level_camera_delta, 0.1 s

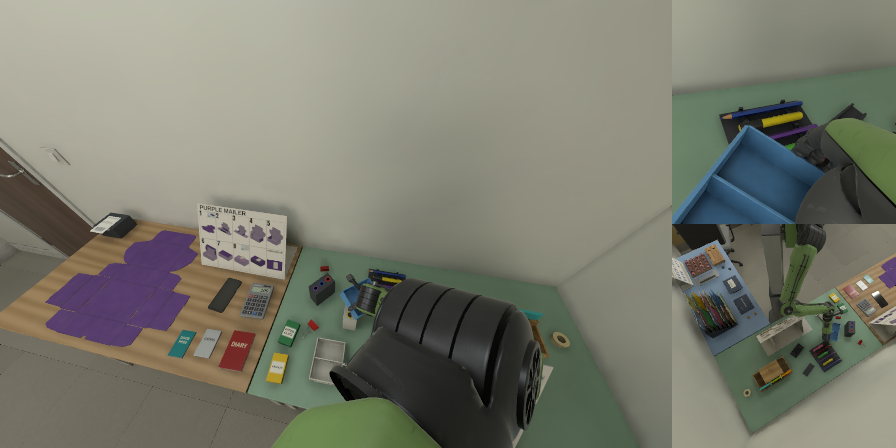R 109 776 366, -31 94 11, 81 20 55, 96, tips 17 -25 117, 22 116 118, 5 115 121, -12 115 118. Base. Head -49 46. Camera 914, 0 72 70, 100 0 0

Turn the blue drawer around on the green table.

R466477503500517504500t494511503i500482506m501485503r501487504 B500500500
